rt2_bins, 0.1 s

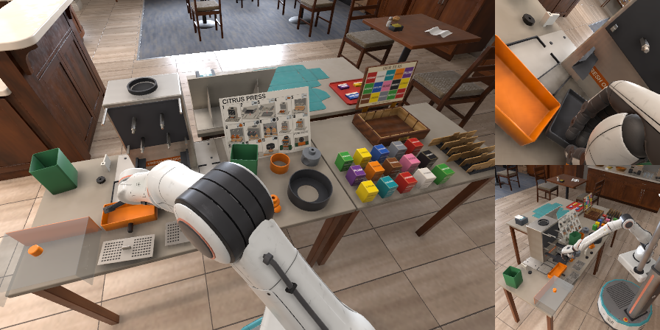R 388 647 73, 12 -16 -98, 76 65 -1, 7, tips 22 54 175, 33 82 177, 9 82 177, -14 57 92, -30 56 83. Base. Camera 15 187 827, 63 23 -74, 34 -94 0

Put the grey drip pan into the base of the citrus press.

0 128 128 127 128 128 128 246 128 127 129 128 128 128 128 127 128 128 128 128 128 128 128 128 128 128
